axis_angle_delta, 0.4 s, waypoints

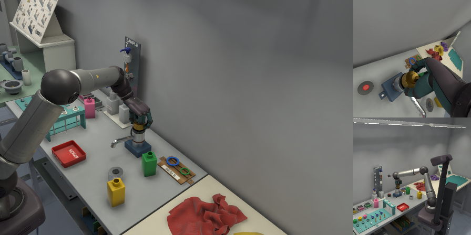R 616 -83 146, 1 0 -100, 31 -95 0, 47, tips 15 14 125, 24 75 126, 6 77 126, -10 40 66, -22 40 59. Base. Camera -160 -702 857, 72 41 -55, 56 -82 13

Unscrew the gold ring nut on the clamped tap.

position: -0.1 0.2 0.0; rotation: 0.00 0.01 1.00 47.3; gripper: 2.9; thumb: 0.1 1.6 -0.2; index: -0.1 -0.8 -0.1; middle: 0.0 -1.0 -0.2; ring: 0.0 0.0 -0.3; little: 0.1 0.0 -0.3
base: 0.0 0.0 0.0
